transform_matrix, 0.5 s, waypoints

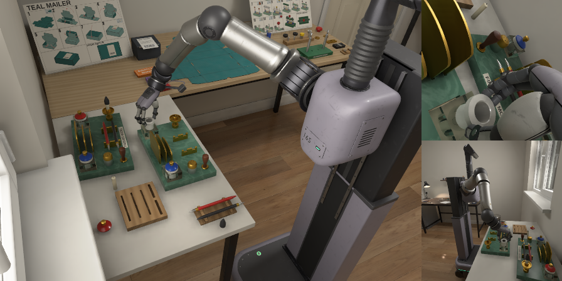R 426 -477 88, 0 -1 -100, 92 38 0, 34, tips 12 16 104, 20 62 105, 6 62 105, -8 36 46. Base. Camera 686 493 854, -35 -67 -65, -90 42 6
matrix: -0.380 0.925 -0.001 0.426 0.925 0.380 -0.009 -0.477 -0.008 -0.004 -1.000 0.088; gripper: 0.034; thumb: 0.012 0.016 0.104; index: 0.020 0.062 0.105; middle: 0.006 0.062 0.105; ring: -0.008 0.036 0.046
base: 0.000 0.000 0.000

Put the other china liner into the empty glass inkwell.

matrix: -0.381 0.925 -0.001 0.427 0.925 0.381 -0.009 -0.477 -0.008 -0.004 -1.000 0.065; gripper: 0.019; thumb: 0.014 0.031 0.101; index: 0.019 0.054 0.103; middle: 0.005 0.056 0.104
